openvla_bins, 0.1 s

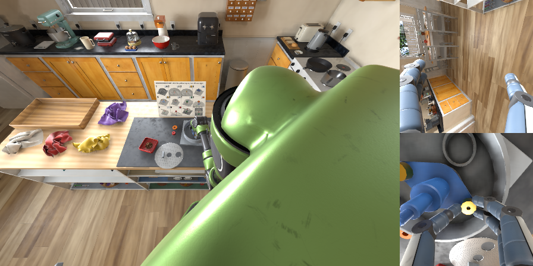R -32 10 1021, 0 56 83, 53 70 -47, 17, tips 0 -16 145, 12 18 147, -12 17 147. L -545 516 442, -82 25 52, 57 51 65, 126, tips 0 75 145, 12 -74 147, -12 -74 147. Base. Head -54 56. Camera 922, 0 -56 -83

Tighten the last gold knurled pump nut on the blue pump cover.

128 128 128 128 106 94 44 128 127 128 128 129 128 128 130 128 128 128 128 128 128 128 255 128 128 128 128 128 128 128 128 128 128 128 128 128 128
